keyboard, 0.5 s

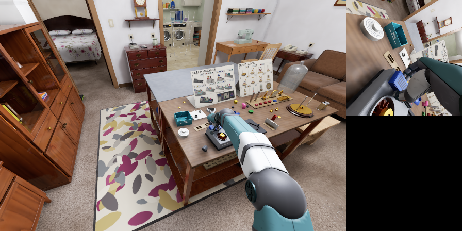R 259 583 584, 36 92 16, -39 0 92, 40, tips 15 17 124, 21 71 126, 4 71 126. Base. Head 63 40. Camera 666, 0 64 76, 100 0 0

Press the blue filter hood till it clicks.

> d1 r3 s1 x18 thumb 1 19 -4 index 0 -11 -3 middle 0 -5 -2
